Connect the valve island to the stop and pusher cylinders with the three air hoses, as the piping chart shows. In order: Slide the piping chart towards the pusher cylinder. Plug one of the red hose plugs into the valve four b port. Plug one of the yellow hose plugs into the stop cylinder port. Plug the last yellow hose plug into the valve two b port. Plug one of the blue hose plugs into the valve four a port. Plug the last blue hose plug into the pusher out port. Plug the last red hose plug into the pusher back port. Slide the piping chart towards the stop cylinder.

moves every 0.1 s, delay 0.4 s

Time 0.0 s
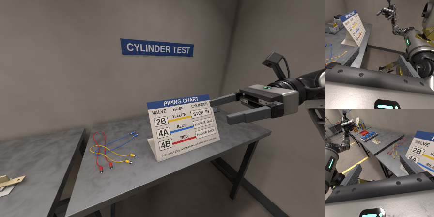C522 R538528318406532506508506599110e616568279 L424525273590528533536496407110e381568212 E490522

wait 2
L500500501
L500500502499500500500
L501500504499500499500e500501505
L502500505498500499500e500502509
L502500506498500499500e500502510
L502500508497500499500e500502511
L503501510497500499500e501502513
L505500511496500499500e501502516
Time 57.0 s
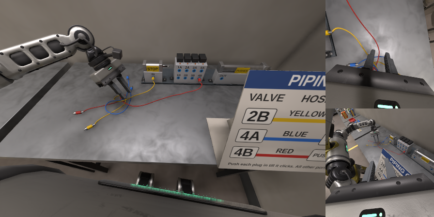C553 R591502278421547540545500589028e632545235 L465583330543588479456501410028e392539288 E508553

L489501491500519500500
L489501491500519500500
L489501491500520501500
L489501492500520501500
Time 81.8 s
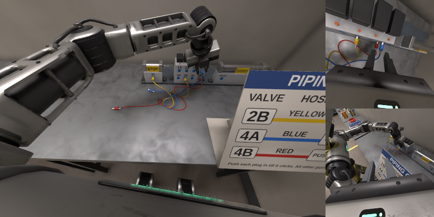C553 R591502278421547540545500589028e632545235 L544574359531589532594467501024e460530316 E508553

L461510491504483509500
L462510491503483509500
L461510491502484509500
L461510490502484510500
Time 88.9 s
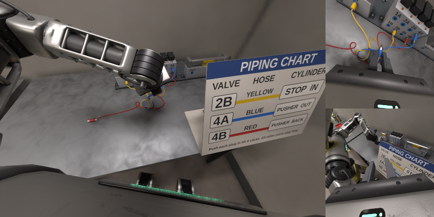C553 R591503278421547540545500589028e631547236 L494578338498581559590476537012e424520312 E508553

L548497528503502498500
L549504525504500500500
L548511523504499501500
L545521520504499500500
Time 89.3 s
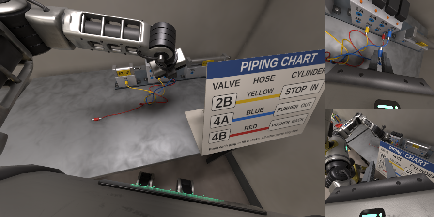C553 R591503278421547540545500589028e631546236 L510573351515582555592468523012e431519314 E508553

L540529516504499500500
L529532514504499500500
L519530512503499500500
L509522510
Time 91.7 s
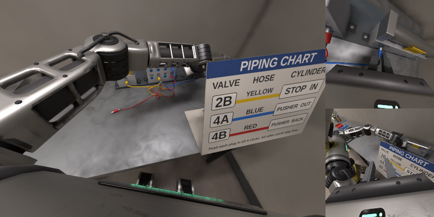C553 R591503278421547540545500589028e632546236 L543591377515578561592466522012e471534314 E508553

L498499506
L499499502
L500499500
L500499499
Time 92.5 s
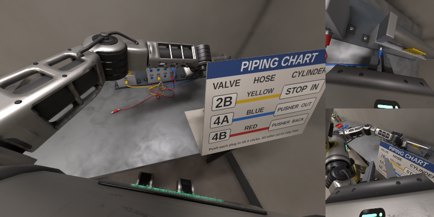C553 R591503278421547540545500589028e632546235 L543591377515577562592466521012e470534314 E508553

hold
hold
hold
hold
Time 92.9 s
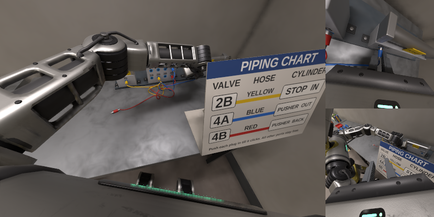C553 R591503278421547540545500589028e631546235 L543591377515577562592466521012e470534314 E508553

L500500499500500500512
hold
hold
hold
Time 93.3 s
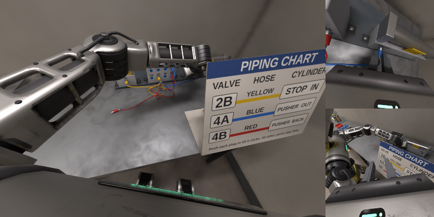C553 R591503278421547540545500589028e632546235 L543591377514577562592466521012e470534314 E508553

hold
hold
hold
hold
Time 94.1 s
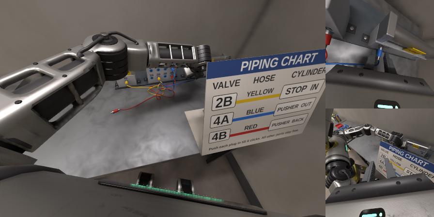C553 R591503278421547540545500589028e632546236 L543591377514577562592466521024e470534314 E508553

hold
hold
hold
hold
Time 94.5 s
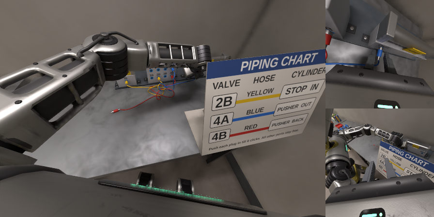C553 R591503278421547540545500589028e632546236 L543591377514577562592466521024e470534314 E508553

hold
hold
hold
hold
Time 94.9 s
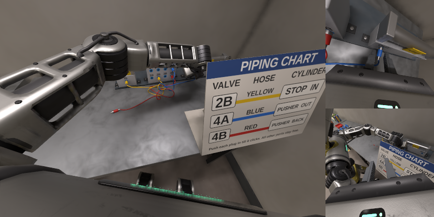C553 R591503278421547540545500589028e632546236 L543591377514577562592466521024e470534314 E508553

hold
hold
hold
hold
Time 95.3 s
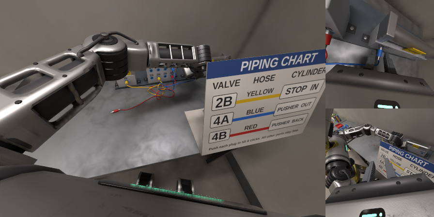C553 R591503278421547540545500589028e632546236 L543591377514577562592466521024e470534314 E508553

hold
hold
hold
hold
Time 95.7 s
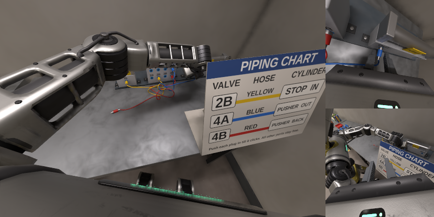C553 R591503278421547540545500589028e632546236 L543591377514577562592466521024e470534314 E508553

hold
hold
hold
hold
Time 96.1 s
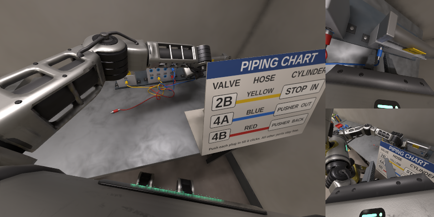C553 R591503278421547540545500589028e632546236 L543591377514577562592466521024e470534314 E508553

hold
hold
hold
hold
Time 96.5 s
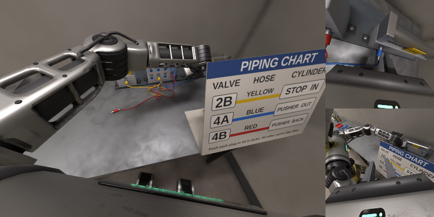C553 R591503278421547540545500589028e632546236 L543591377514577562592466521024e470534314 E508553

hold
hold
hold
hold
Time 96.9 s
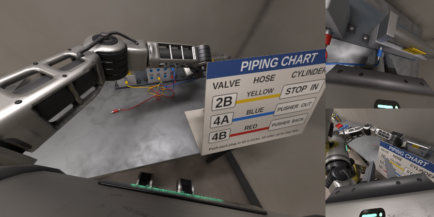C553 R591503278421547540545500589028e632546236 L543591377514577562592466521024e470534314 E508553

hold
hold
hold
hold
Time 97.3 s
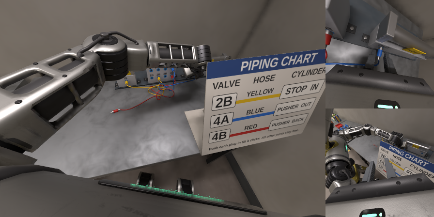C553 R591503278421547540545500589028e632546236 L543591377514577562592466521024e470534314 E508553

hold
hold
hold
hold
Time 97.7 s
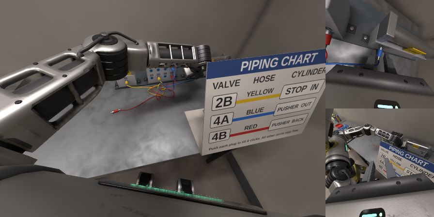C553 R591503278421547540545500589028e632546236 L543591377514577562592466521024e470534314 E508553

hold
hold
hold
hold
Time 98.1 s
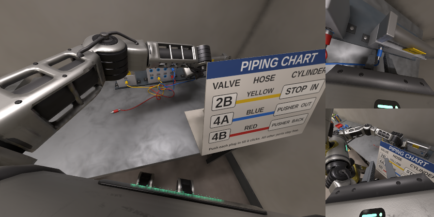C553 R591503278421547540545500589028e632546236 L543591377514577562592466521024e470534314 E508553

hold
hold
hold
hold
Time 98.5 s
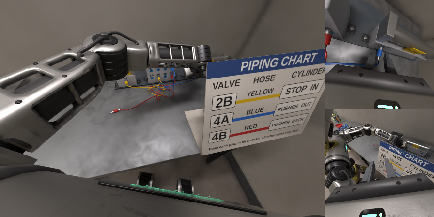C553 R591503278421547540545500589028e632546236 L543591377514577562592466521024e470534314 E508553

hold
hold
hold
hold
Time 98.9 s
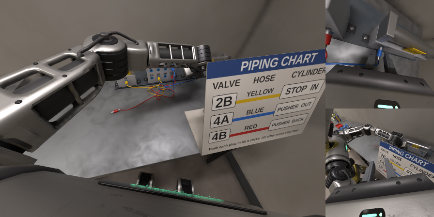C553 R591503278421547540545500589028e632546236 L543591377514577562592466521024e470534314 E508553

hold
hold
hold
hold
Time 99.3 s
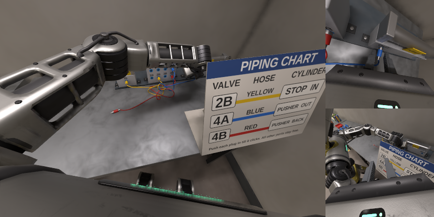C553 R591503278421547540545500589028e632546236 L543591377514577562592466521024e470534314 E508553

hold
hold
hold
hold
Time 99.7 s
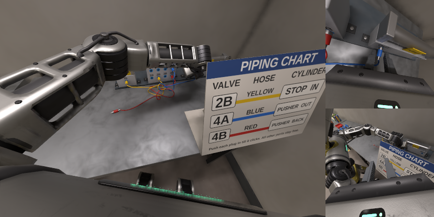C553 R591503278421547540545500589028e632546236 L543591377514577562592466521024e470534314 E508553

hold
hold
hold
hold
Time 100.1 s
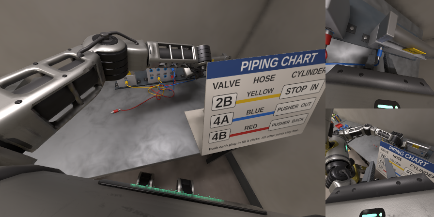C553 R591503278421547540545500589028e632546236 L543591377514577562592466521024e470534314 E508553

hold
hold
hold
hold
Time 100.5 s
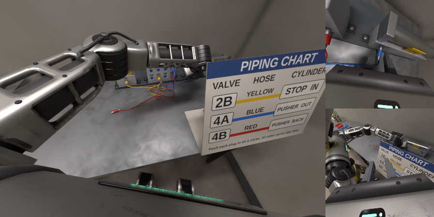C553 R591503278421547540545500589028e632546236 L543591377514577562592466521024e470534314 E508553

hold
hold
hold
hold
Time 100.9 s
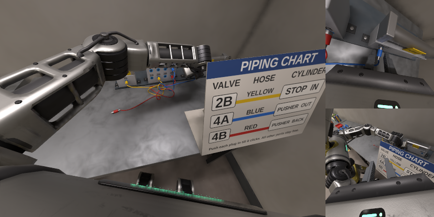C553 R591503278421547540545500589028e632546236 L543591377514577562592466521024e470534314 E508553

hold
hold
hold
hold
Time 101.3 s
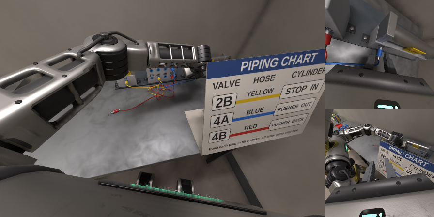C553 R591503278421547540545500589028e632546236 L543591377514577562592466521024e470534314 E508553

hold
hold
hold
hold
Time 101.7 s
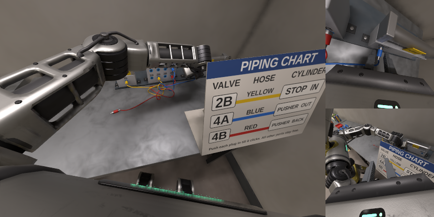C553 R591503278421547540545500589028e632546236 L543591377514577562592466521024e470534314 E508553

hold
hold
hold
hold
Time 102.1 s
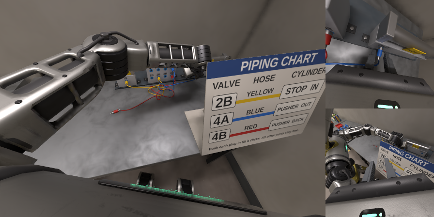C553 R591503278421547540545500589028e632546236 L543591377514577562592466521024e470534314 E508553

hold
hold
hold
hold
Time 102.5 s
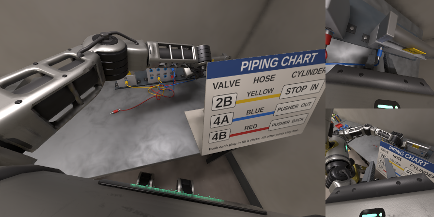C553 R591503278421547540545500589028e632546236 L543591377514577562592466521024e470534314 E508553

hold
hold
hold
hold
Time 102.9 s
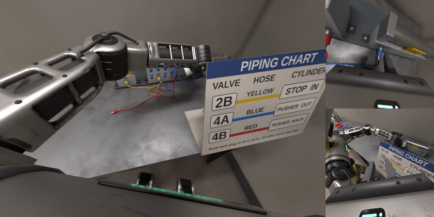C553 R591503278421547540545500589028e632546236 L543591377514577562592466521024e470534314 E508553

hold
hold
hold
hold
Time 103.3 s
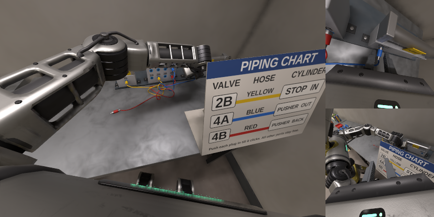C553 R591503278421547540545500589028e632546236 L543591377514577562592466521024e470534314 E508553

hold
hold
hold
hold
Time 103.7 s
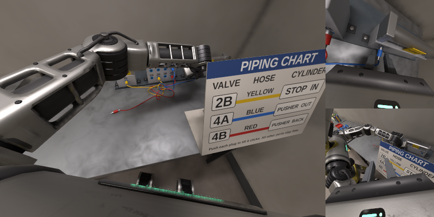C553 R591503278421547540545500589028e632546236 L543591377514577562592466521024e470534314 E508553

hold
hold
hold
hold
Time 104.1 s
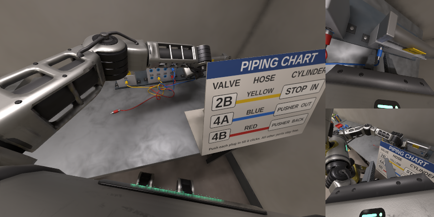C553 R591503278421547540545500589028e632546236 L543591377514577562592466521024e470534314 E508553

hold
hold
hold
hold
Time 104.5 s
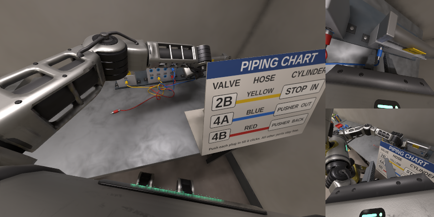C553 R591503278421547540545500589028e632546236 L543591377514577562592466521024e470534314 E508553

hold
hold
hold
hold
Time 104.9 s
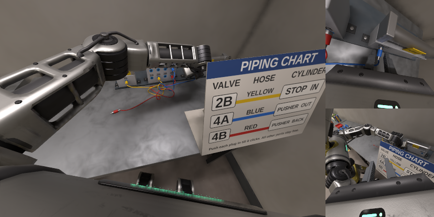C553 R591503278421547540545500589028e632546236 L543591377514577562592466521024e470534314 E508553

hold
hold
hold
hold
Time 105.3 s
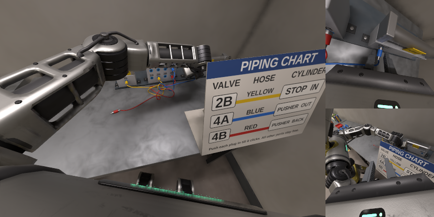C553 R591503278421547540545500589028e632546236 L543591377514577562592466521024e470534314 E508553

hold
hold
hold
hold
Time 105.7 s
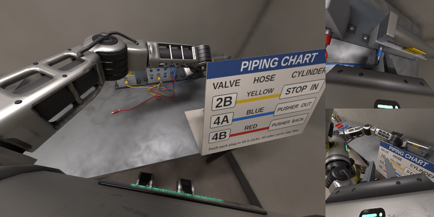C553 R591503278421547540545500589028e632546236 L543591377514577562592466521024e470534314 E508553

hold
hold
hold
hold
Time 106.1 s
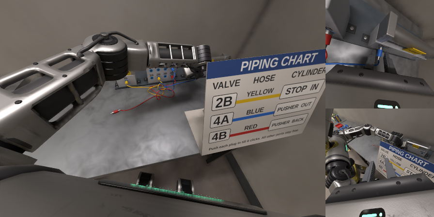C553 R591503278421547540545500589028e632546236 L543591377514577562592466521024e470534314 E508553

hold
hold
hold
hold
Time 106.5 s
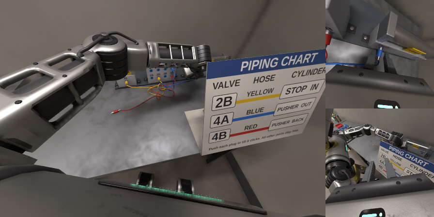C553 R591503278421547540545500589028e632546236 L543591377514577562592466521024e470534314 E508553

hold
hold
hold
hold
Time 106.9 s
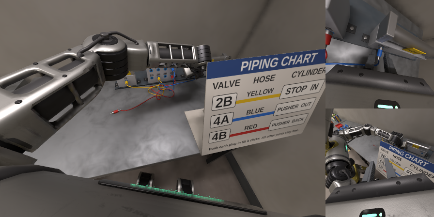C553 R591503278421547540545500589028e632546236 L543591377514577562592466521024e470534314 E508553

hold
hold
hold
hold
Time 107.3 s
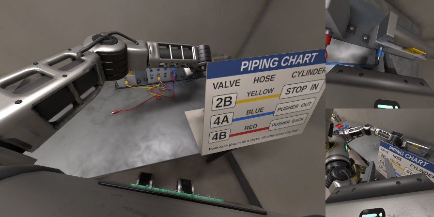C553 R591503278421547540545500589028e632546236 L543591377514577562592466521024e470534314 E508553

hold
hold
hold
hold
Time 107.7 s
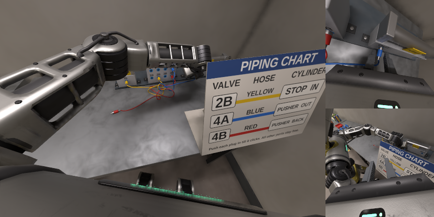C553 R591503278421547540545500589028e632546236 L543591377514577562592466521024e470534314 E508553

hold
hold
hold
hold
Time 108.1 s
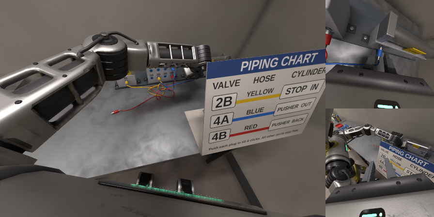C553 R591503278421547540545500589028e632546236 L543591377514577562592466521024e470534314 E508553

hold
hold
hold
hold
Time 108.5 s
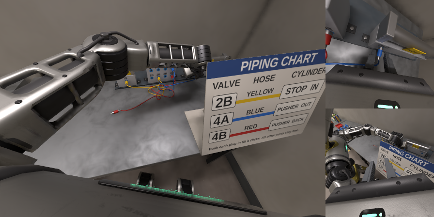C553 R591503278421547540545500589028e632546236 L543591377514577562592466521024e470534314 E508553

hold
hold
hold
hold
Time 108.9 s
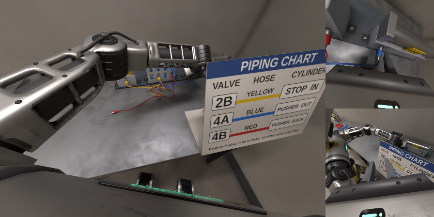C553 R591503278421547540545500589028e632546236 L543591377514577562592466521024e470534314 E508553

hold
hold
hold
hold
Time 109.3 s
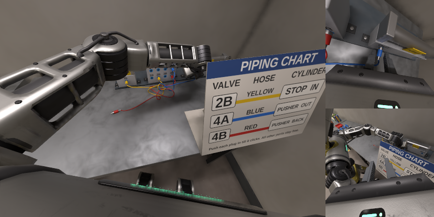C553 R591503278421547540545500589028e632546236 L543591377514577562592466521024e470534314 E508553

hold
hold
hold
hold
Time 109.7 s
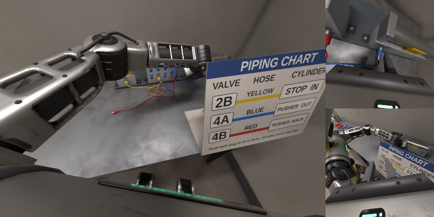C553 R591503278421547540545500589028e632546236 L543591377514577562592466521024e470534314 E508553

hold
L499491491
L498481481500499500500
L495474477499496501500
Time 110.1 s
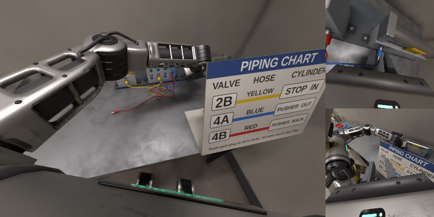C553 R591503278421547540545500589028e632546236 L543591377514577562592466521024e470534314 E508553

L491473479498492503504
L488474484497488504500
L486477488496484504500
L482482488496483504500
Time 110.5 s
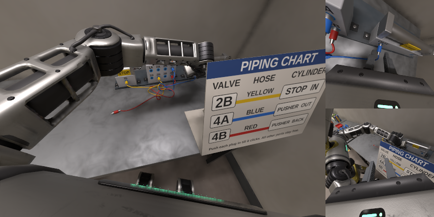C553 R591503278421547540545500589028e632546236 L542586372514577562591466522024e468532315 E508553

L479487486496483505500
L475492485495483504500
L475495485494483504500
L474498485494483504500
